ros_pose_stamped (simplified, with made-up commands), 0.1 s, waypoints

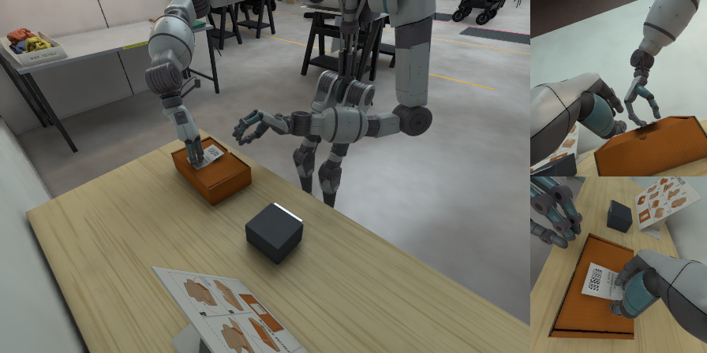R 738 -36 102, -8 -15 -98, 28 94 -17, 39, tips 22 29 154, 30 89 155, 5 88 155. L 592 43 136, 89 -20 -41, -42 -4 -90, 20, tips 21 -38 153, 30 -78 154, 5 -78 154. Base. Camera 1031 682 643, -48 -56 -67, -75 66 -2
right_pose: {position: {x: 0.7379, y: -0.0364, z: 0.1025}, orientation: {x: -0.145, y: -0.986, z: 0.082, w: 0.030}}
right_gripper: {position: 0.0388}
right_thumb: {thumb_x: 0.0218, thumb_y: 0.0291, thumb_z: 0.1536}
right_index: {index_x: 0.0299, index_y: 0.0888, index_z: 0.1554}
right_middle: {middle_x: 0.0054, middle_y: 0.0877, middle_z: 0.1548}
left_pose: {position: {x: 0.5923, y: 0.0431, z: 0.1364}, orientation: {x: -0.566, y: 0.619, z: -0.447, w: 0.309}}
left_gripper: {position: 0.0199}
left_thumb: {thumb_x: 0.0213, thumb_y: -0.0376, thumb_z: 0.1534}
left_index: {index_x: 0.0296, index_y: -0.0775, index_z: 0.1544}
left_middle: {middle_x: 0.0055, middle_y: -0.0782, middle_z: 0.1541}
base: {forward: 0.0000, left: 0.0000, turn_left: 0.000}

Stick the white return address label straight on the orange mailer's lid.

right_pose: {position: {x: 0.7378, y: -0.0364, z: 0.0901}, orientation: {x: -0.143, y: -0.985, z: 0.091, w: 0.038}}
right_gripper: {position: 0.0494}
right_thumb: {thumb_x: 0.0218, thumb_y: 0.0296, thumb_z: 0.1532}
right_index: {index_x: 0.0299, index_y: 0.0968, index_z: 0.1564}
right_middle: {middle_x: 0.0055, middle_y: 0.0998, middle_z: 0.1579}
left_pose: {position: {x: 0.5912, y: 0.0928, z: 0.1404}, orientation: {x: -0.567, y: 0.616, z: -0.452, w: 0.309}}
left_gripper: {position: 0.0206}
left_thumb: {thumb_x: 0.0211, thumb_y: -0.0377, thumb_z: 0.1534}
left_index: {index_x: 0.0295, index_y: -0.0766, index_z: 0.1544}
left_middle: {middle_x: 0.0055, middle_y: -0.0783, middle_z: 0.1541}
base: {forward: 0.0003, left: 0.0006, turn_left: 0.000}
